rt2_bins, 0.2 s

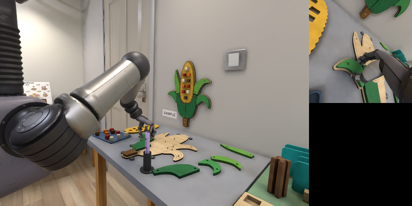R 548 -50 18, -1 1 -100, 59 -81 -1, 31, tips 13 16 104, 20 58 105, 6 60 105, -8 37 47. Base. Camera -74 -477 286, 84 52 -13, 53 -85 2

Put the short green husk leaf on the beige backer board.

0 128 128 128 128 128 128 149 128 122 129 128 132 128 128 132 128 128 128 128 128 128 128
